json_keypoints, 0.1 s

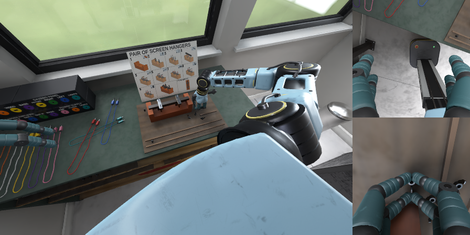R 388 -419 28, 0 0 -100, -95 32 0, 0, tips 19 -6 130, 19 7 131, -19 6 130, -19 -5 130. L 361 198 379, 0 0 -100, 0 -100 0, 112, tips 19 66 131, 19 -66 131, -19 -66 131, -19 66 131. Base. Head -36 58. Camera 108 -41 631, 42 -31 -85, -59 -81 0
{"right": {"points": [387.5, -419.1, 148.1, 397.1, -422.5, 28.1, 378.2, -416.1, 28.1], "thumb": [18.6, -5.6, 130.2], "index": [18.6, 7.4, 130.7], "middle": [-18.6, 5.5, 129.8], "ring": [-18.6, -5.3, 129.9]}, "left": {"points": [360.8, 198.4, 499.4, 360.6, 132.5, 379.4, 360.5, 264.2, 379.4], "thumb": [18.5, 66.1, 131.0], "index": [18.6, -66.1, 131.1], "middle": [-18.6, -66.1, 131.1], "ring": [-18.6, 66.1, 131.0]}, "base": [0.0, 0.0, 0.000], "head": [-0.632, 1.019]}

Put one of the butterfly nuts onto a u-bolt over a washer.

{"right": {"points": [387.6, -419.1, 151.2, 397.2, -422.5, 31.3, 378.2, -416.1, 31.2], "thumb": [18.6, 5.4, 124.4], "index": [18.6, -11.2, 120.8], "middle": [-18.6, -11.0, 120.8], "ring": [-18.6, 11.3, 120.9]}, "left": {"points": [360.7, 198.5, 499.4, 360.5, 132.6, 379.4, 360.4, 264.3, 379.4]}}
